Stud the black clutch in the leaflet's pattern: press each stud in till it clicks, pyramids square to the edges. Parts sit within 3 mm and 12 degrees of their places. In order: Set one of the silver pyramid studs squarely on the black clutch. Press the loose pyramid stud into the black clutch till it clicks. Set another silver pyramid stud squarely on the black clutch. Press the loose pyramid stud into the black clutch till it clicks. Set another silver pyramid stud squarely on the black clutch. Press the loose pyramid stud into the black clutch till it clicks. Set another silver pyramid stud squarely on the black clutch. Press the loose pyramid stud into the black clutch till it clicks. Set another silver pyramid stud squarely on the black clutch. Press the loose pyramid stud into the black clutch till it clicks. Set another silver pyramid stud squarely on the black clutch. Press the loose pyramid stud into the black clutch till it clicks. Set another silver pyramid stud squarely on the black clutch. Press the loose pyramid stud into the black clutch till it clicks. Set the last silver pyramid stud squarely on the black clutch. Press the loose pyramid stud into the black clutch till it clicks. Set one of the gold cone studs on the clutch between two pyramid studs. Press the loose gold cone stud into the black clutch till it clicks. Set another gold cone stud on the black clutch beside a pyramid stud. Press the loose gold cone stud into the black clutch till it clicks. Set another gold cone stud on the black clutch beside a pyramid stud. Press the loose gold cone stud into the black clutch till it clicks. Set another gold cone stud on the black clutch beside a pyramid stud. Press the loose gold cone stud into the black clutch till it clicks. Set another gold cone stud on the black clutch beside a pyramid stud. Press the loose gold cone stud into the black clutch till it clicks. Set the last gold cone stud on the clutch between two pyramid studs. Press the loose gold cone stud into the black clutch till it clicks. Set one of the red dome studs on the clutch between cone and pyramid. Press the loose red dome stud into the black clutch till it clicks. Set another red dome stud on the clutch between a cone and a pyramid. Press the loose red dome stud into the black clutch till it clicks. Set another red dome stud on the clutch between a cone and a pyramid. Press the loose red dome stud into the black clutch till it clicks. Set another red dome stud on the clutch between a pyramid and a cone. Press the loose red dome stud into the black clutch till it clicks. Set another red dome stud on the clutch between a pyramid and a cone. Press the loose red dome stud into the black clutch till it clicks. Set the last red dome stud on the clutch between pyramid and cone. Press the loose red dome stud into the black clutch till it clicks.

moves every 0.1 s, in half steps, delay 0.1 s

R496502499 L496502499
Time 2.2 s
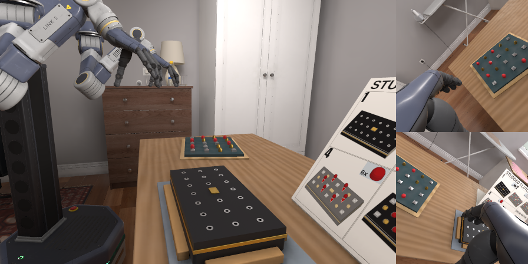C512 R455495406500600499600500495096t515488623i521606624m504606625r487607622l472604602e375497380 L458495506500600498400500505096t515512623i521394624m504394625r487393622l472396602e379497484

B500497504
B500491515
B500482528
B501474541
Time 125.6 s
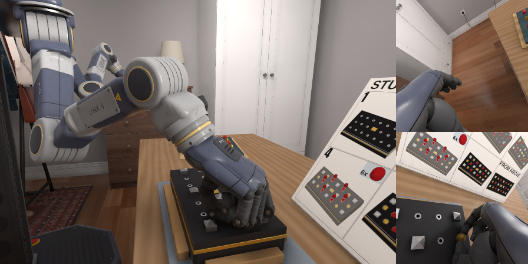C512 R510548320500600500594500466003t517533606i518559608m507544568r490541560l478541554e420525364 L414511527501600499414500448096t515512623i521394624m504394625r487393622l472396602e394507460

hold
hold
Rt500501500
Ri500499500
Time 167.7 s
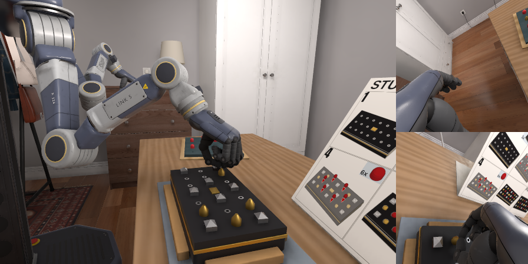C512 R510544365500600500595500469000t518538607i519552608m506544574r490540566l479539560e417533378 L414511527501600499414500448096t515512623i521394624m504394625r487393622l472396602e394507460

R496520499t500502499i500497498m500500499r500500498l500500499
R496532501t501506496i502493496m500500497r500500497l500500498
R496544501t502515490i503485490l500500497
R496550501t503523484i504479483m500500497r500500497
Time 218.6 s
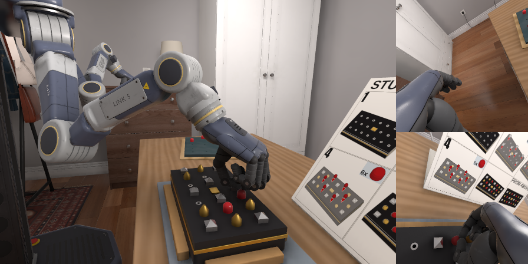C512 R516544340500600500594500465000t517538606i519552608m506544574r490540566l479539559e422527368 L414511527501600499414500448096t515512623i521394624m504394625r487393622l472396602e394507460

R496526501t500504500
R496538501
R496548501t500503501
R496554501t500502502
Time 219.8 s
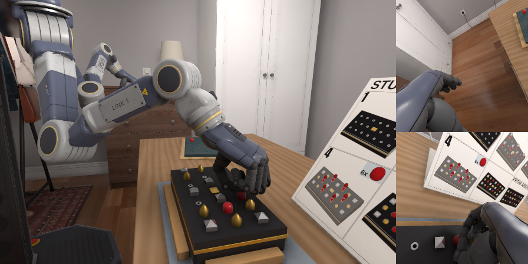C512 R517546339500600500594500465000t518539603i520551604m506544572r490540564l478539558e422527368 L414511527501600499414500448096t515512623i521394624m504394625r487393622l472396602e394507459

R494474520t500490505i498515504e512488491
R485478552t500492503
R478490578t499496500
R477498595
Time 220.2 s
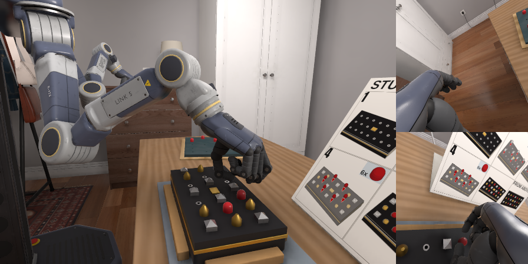C512 R515542350500600500594500465011t518528607i518566608m506544574r490540566l478540559e421529371 L414511527501600499414501448096t515512623i521394624m504394625r487393622l472396602e395507460

R479500601
R480500605
R477500603500500500500
R477502603e503506522
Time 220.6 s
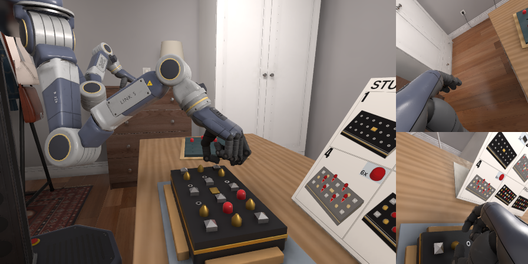C512 R511542372500600500594500465012t517528606i518566608m506544574r490540566l478540559e418534379 L414511527501600499414500448096t515512623i521394624m504394625r487393622l472396602e394507460

R478502605e508504517
R477502603
R477504603
R477506603
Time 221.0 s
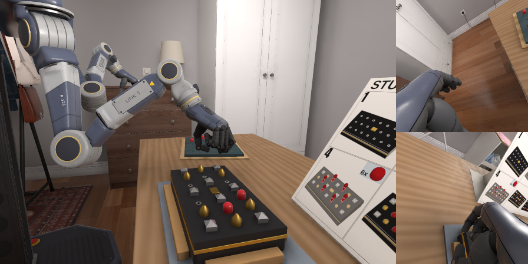C512 R507542392500600500594500465012t517528606i518566608m506544574r490540566l478540559e418535384 L414511527501600499414500448096t515512623i521394624m504394625r487393622l472396602e395507460

R477510603
R477510603
R477510603e532490514
R477510603
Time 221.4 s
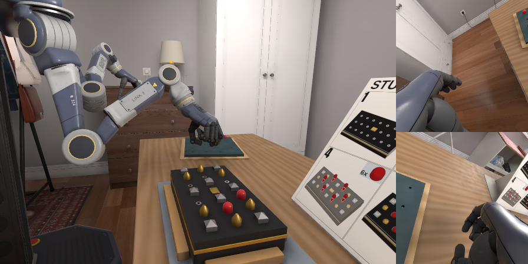C512 R502544418500600500594500465012t517528606i518566608m506544574r490540566l478540559e421536390 L414511527501600499414500448096t515512623i521394624m504394625r487393622l472396602e394507460

R479510603
R477510603500498500500
R477510603
R477510603
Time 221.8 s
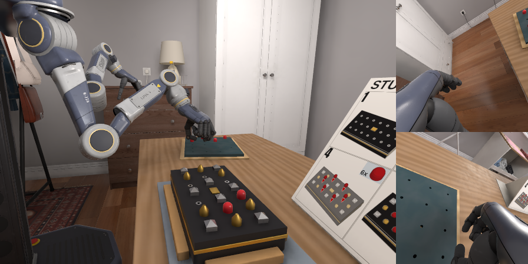C512 R498546438500600500594500466012t517528606i518566608m506544574r490540566l478540559e426534395 L414511527501600499414500448096t515512623i521394624m504394625r487393622l472396602e394507460

R479510601e548476541
R479512601
R478512597
R479512584
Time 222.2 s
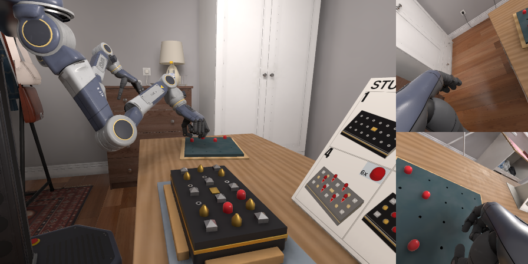C512 R493549463500600499594499466012t517528606i518566608m506544574r490540566l478540559e436529408 L414511527501600499414500448096t515512623i521394624m504394625r487393622l472396602e394507460

R484512567
R489510545
R492508528
R495504513
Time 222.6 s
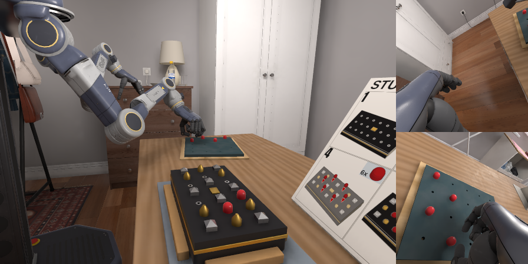C512 R491551474500600500594500466012t517528606i518566608m506544574r490540566l478540559e438527415 L414511527501600499414500448096t515512623i521394624m504394625r487393622l472396602e394507459

hold
hold
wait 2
R497516503
R497528503
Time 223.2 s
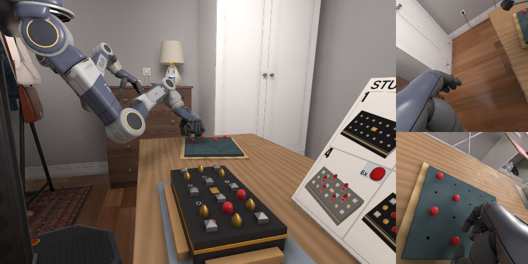C512 R491552475500600500594500466012t517528606i518566608m506544574r490540566l478540559e438527415 L414511527501600499414500448096t515512623i521394624m504394625r487393622l472396602e394507459

R496528501
R498520500
R498510498
hold
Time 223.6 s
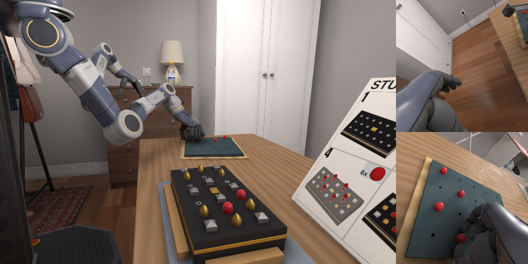C512 R491557475500600500594500466012t517528606i518565607m506544574r490540566l478540559e436528415 L414511527501600499414500448096t515512623i521394624m504394625r487393622l472396602e394507459

R496504501
Ri499501500
Rt501504500i500496500
Rt501505500
hold
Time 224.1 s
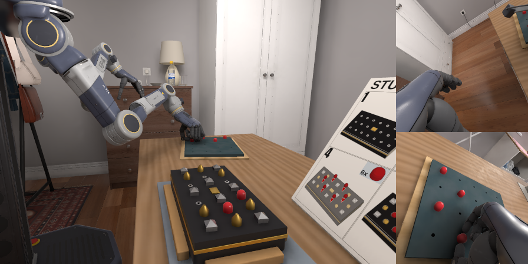C512 R491557475501600500594499466010t517529606i518565607m506544574r490540566l478540559e436528415 L414511527501600499414500448096t515512623i521394624m504394625r487393622l472396602e394507459

Ri500496500
Ri501496500
Rt500497500i501495500
hold
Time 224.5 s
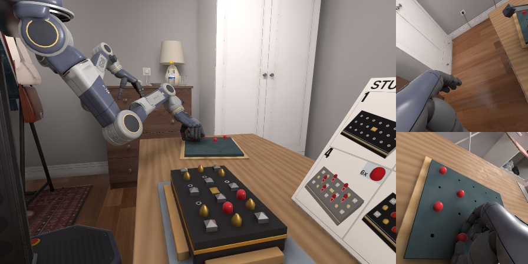C512 R491557475501600500594499466005t518532606i518560607m506544574r490540566l478540559e436528415 L414511527501600499414500448096t515512623i521394624m504394625r487393622l472396602e394507460

R496502501t500498500i500500501
Rt500503500i500499500m500500499r500500499
Rt500505499i500498499m500500497r500500497l501500497
R496500501
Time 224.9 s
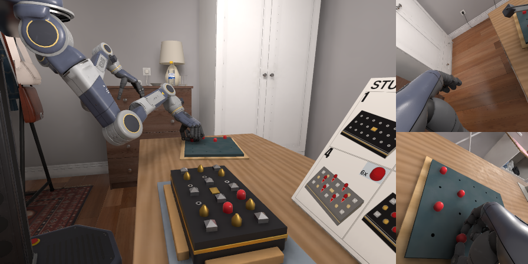C512 R491557475501600500594500466005t518532606i519559607m506544573r490540565l478540559e436528415 L414511527501600499414500448096t515512623i521394624m504394625r487393622l472396602e394507460

R496492501t500504499i500497499m500500497r500500497
R498480498m500500497r500500497l500500498e516490497
R498464492m500500497l500500498e519488494
R498454480i501496499m500500497r500500497l500500498e516490488
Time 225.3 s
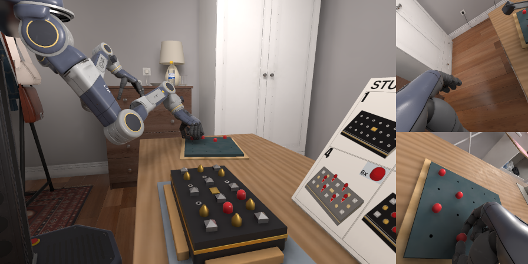C512 R491554475500600500594500466004t517533606i518559608m506544570r491540562l479540556e437527415 L414511527501600499414500448096t515512623i521394624m504394625r487393622l472396602e394507460

R499464449i501496498m500500497l500501498
R501480418
R501490402500498500500t500504498m500500497r499501498l500501498
R502490395
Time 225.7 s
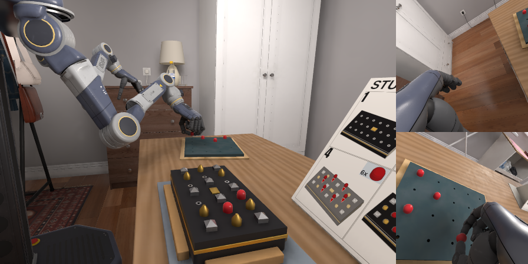C512 R492547458500600500594500466004t517533606i519559608m507544566r490540559l479541553e434531405 L414511527501600499414500448096t515512623i521394624m504394625r487393622l472396602e394507459

R500490396
R500490396m500501499r500502499e459518452
R502490397e460514457
R502492397e460512468
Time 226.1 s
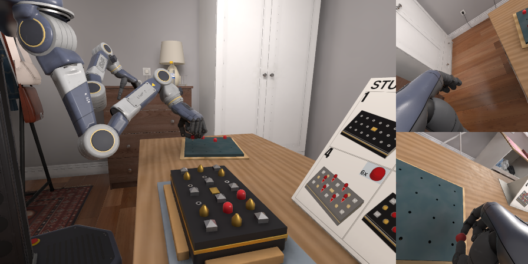C512 R493544435500600501594500467004t517533606i519559608m507545564r490542558l478541552e422536394 L414511527501600499414500448096t515512623i521394624m504394625r487393622l472396602e394507460

R500492396e460510474
R500490396
R502490395
R502490395498498500500
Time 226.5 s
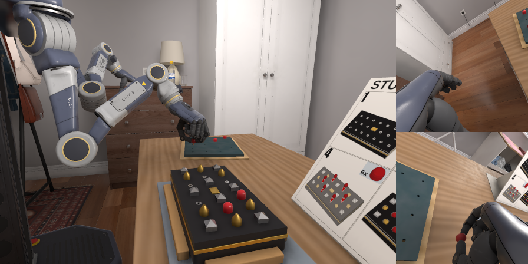C512 R494542411500600501594500467004t517533606i519559608m507545564r490542557l478541552e412538390 L414511527501600499414500448096t515512623i521394624m504394625r487393622l472396602e394507460

R501490398
R501492398
R502494395
R502494395
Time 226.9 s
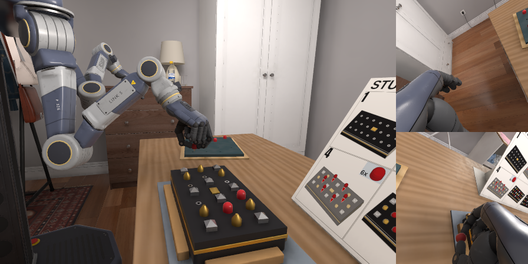C512 R495540388500600500595500468004t517533606i519559608m507545564r490542557l478541552e409539388 L414511527501600499414500448096t515512623i521394624m504394625r487393622l472396602e394507460

R500496396e512490463
R502496395
R502496395
R501496398
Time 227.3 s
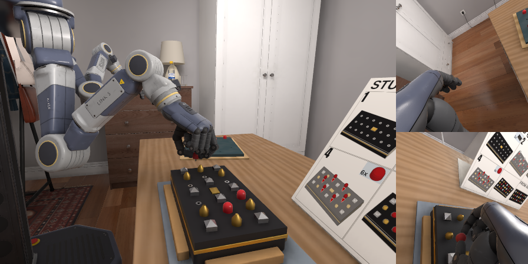C512 R496539367500600500595500468004t517533606i519559608m507545564r490542557l478541552e409538383 L414511527501600499414500448096t515512623i521394624m504394625r487393622l472396602e395507460

R501498398
R501502402
R500506414500498498500
R500510433
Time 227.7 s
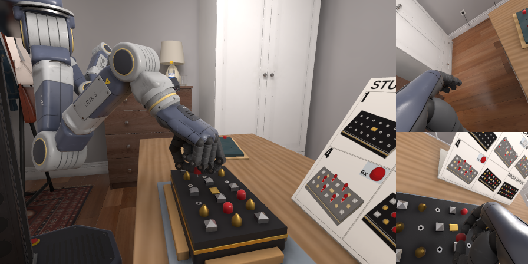C512 R497540343500600500595500468004t517533606i519559608m507545564r490542557l478541552e412534374 L414511527501600499414500448096t515512623i521394624m504394625r487393622l472396602e395507460

R498510453e509484474
R498508472
R497506488t501503499
R498502498t501501500i500497499m500499502r500500501l500500501
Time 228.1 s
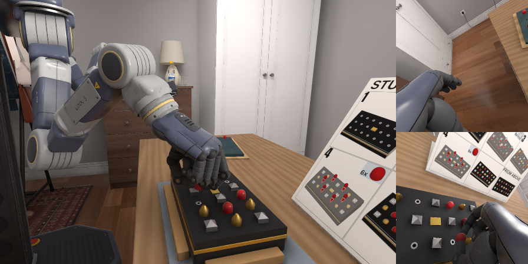C512 R497542335500600500595500469004t517533606i519559608m507545564r490542557l478541552e412532371 L414511527501600499414500448096t515512623i521394624m504394625r487393622l472396602e394507460

Rm500499503
Rr500499502l501500502
R496502501t500502499m500500502
R496510501
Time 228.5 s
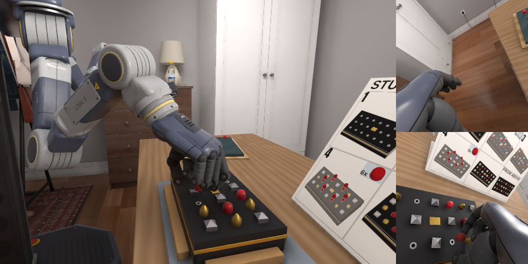C512 R497542335500600500595500469004t518533607i518559608m507544567r490542559l479541554e412532371 L414511527501600499414500448096t515512623i521394624m504394625r487393622l472396602e394507460

R496520499
R496520499
R498516500
R498512500
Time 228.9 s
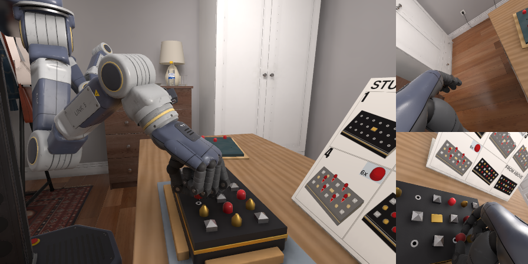C512 R497546335500600500595500468004t518533607i518559608m507544567r490541560l479541554e410533373 L414511527501600499414500448096t515512623i521394624m504394625r487393622l472396602e394507460

R496510501
R496510501
R496508501
R496504501
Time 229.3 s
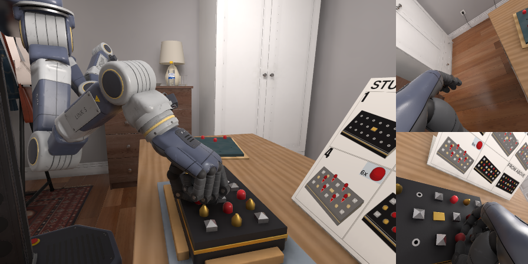C512 R497548335500600500595500469003t518533607i518558608m507544567r490541560l479541554e410534374 L414511527501600499414500448096t515512623i521394624m504394625r487393622l472396602e394507460

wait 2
Rt500501500i500499500
Rt500500501i500499500
Rt500498500i500502500
R498502500t500497500i500503500
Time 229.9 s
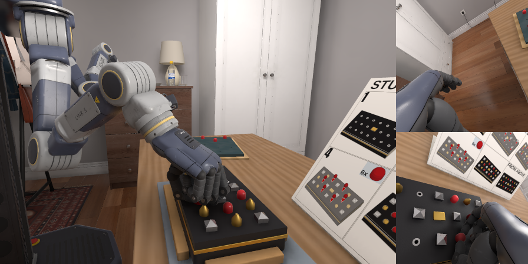C512 R497548335501600500595499469004t518532607i518559608m507544567r490541560l479541554e410534374 L414511527501600499414500448096t515512623i521394624m504394625r487393622l472396602e394507460

Rt500496501i499504500
Rt500497500
Rt500499500i500503500m500500503r500500502l500500502
Rt500501499i500502500m500500504r500499503
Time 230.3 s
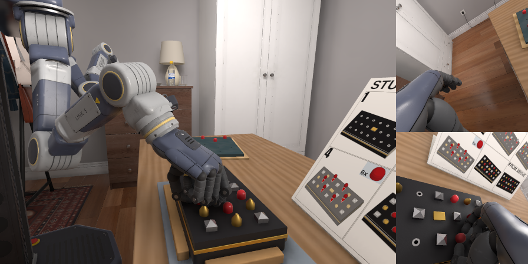C512 R497548335500600500595500469010t518528607i518563608m507544568r490541560l479541554e410534374 L414511527501600499414500448096t515512623i521394624m504394625r487393622l472396602e394507460

R497490503m500500505r500499504
R497476503r500499503l500500502
R498472502500500500500m500500502
Rm500500502r500500502
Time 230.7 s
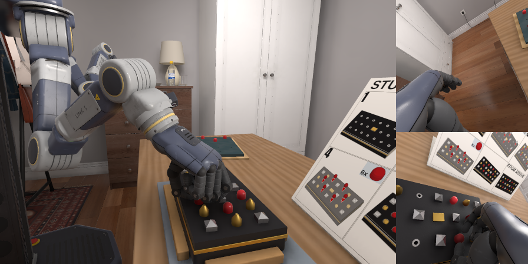C512 R497546335500600500595500469010t518529607i518564608m507544572r490540564l479541557e410533373 L414511527501600499414500448096t515512623i521394624m504394625r487393622l472396602e394507460

Rl500499501
hold
Rr500500501
Rt499505500i500495500l501499501
hold
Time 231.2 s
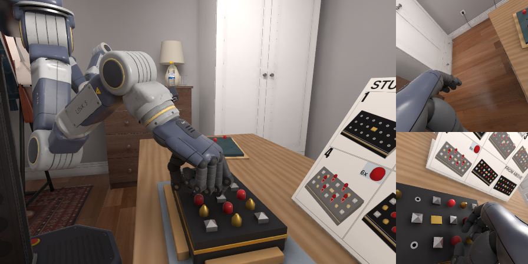C512 R497544335500600500595500469010t518530606i518564608m507544574r490540566l478540558e411533372 L414511527501600499414500448096t515512623i521394624m504394625r487393622l472396602e394507460

Rt500504500i501495500
Ri501495500
Rt500501500i500495500
Rt500501500i500495500
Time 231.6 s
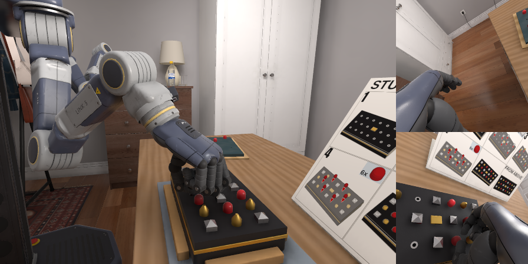C512 R497544335500600500595500469001t518534607i519558608m507544574r490540566l479539559e411533372 L414511527501600499414500448096t515512623i521394624m504394625r487393622l472396602e394507460

Rt500503500i501495500
Rt500503500i501495500
Rt500503500
Rt500503500
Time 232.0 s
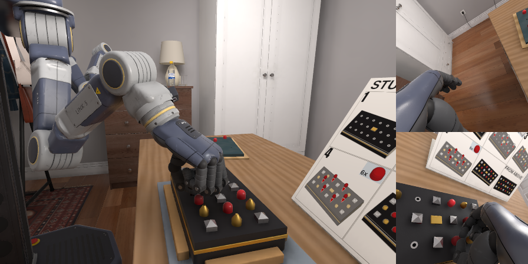C512 R497544335500600500595500469000t518537607i519552608m507544574r490540566l479539559e411533372 L414511527501600499414500448096t515512623i521394624m504394625r487393622l472396602e394507460

R496502501t500504500
R496510501t500505499
R496520501t500502498i500497498
R496534501t501506496i501493496m500500498r500500498l500500499
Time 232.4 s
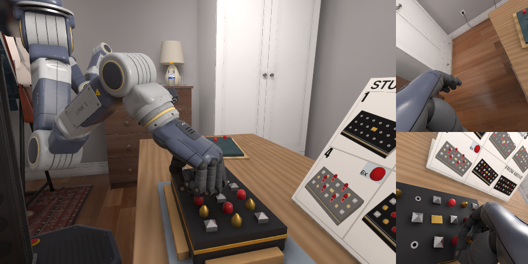C512 R497545335501600500595499469000t517540606i519551607m507544574r490540566l479539559e411533373 L414511527501600499414501448096t515512623i521394624m504394625r487393622l472396602e394507460

R496544501t503515490i503485490m500500497r500500497l500500498
R496550501t504523485i505479485m500500497l500500497
R494554501t504524485i505479485m500500497r500500497
Rm500500497r500500497l501501498
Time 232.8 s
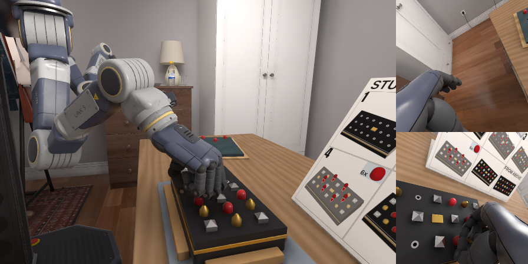C512 R497546335503600499595497469000t517539603i520551604m507544571r490540563l479539556e410534374 L413511527501600499414501448096t515512623i521394624m504394625r487393622l472396602e394507459

Rm500500497r500500497l501501498
R497552503t500499504i499500504m499500504r500500504l500500504
Rt500500504
R497536503t500490504i498515504r499501504
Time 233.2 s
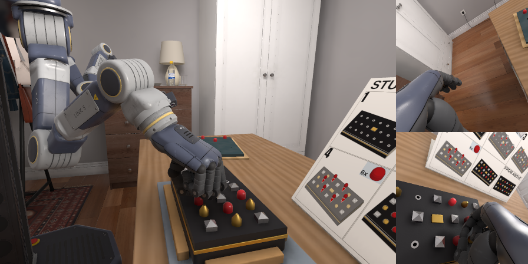C512 R497546335503600499595497469000t518538602i520550604m506544572r490540565l479539558e410534374 L413511527501600499414501448096t515512623i521394624m504394625r487393622l472396602e394507459

R496508501t500488505m500500502
R497488505t500486506i497515504
R497474513t500486506i499507501
R496474538e509494494
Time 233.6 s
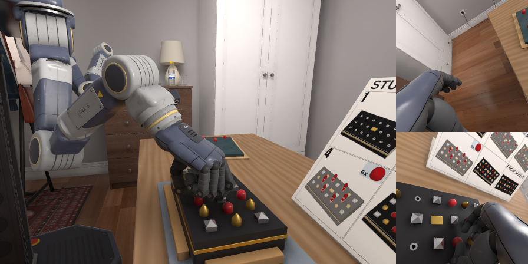C512 R498545335500600500595500469012t517528607i518565608m506544574r490540566l479539560e412533373 L415511526501600499414500449096t515512623i521394624m504394625r487393622l472396602e394507459

R501484569t500500499
R508496592t500504499
R512502604
R512502606
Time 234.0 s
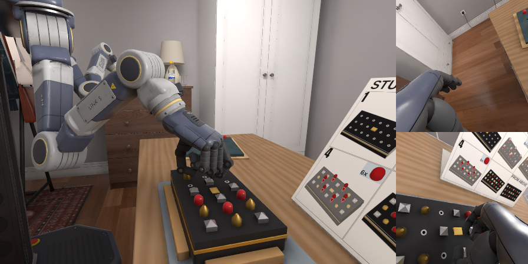C512 R500542354500600500595500468014t517527607i518566608m506544574r490541566l479539560e411535378 L414511527501600499414500448096t515512623i521394624m504394625r487393622l472396602e395507460

R511500608i500499500
R511500608500502500500
R511500606
R511502608e529492504
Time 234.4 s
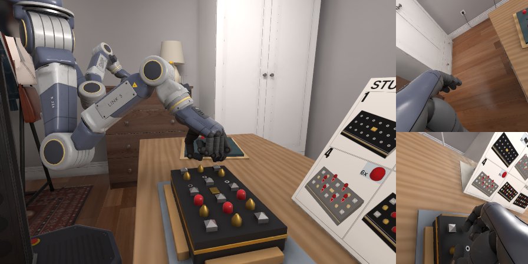C512 R503542378500600500595500467012t517528607i518566608m506544574r490541566l479539560e413537384 L414511527501600499414500448096t515512623i521394624m504394625r487393622l472396602e395507460

R511504608
R511504606
R511506606
R511508606
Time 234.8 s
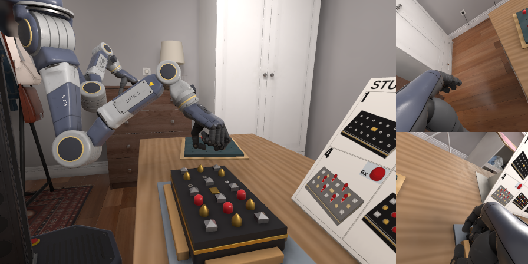C512 R506543402500600500595500467012t517528607i518566608m506544574r490541566l479539560e419535386 L414511527501600499414500448096t515512623i521394624m504394625r487393622l472396602e394507460

R511510606
R511510606
R511510606
R511510608e561472528
